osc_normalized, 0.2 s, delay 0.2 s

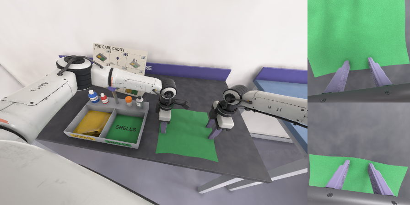R 527 -132 13, 0 -1 -100, -98 -22 0, 54. L 469 102 13, 0 -1 -100, -97 -22 0, 54. Base. Head 22 46. Camera 143 30 538, 64 26 -72, 37 -93 0

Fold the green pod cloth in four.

[0.000, 0.001, 0.000, -0.001, -0.005, -0.002, 0.32, 0.000, 0.000, 0.000, -0.004, -0.003, 0.000, 0.31, 0.000, 0.000, 0.000, 0.000, 0.000]
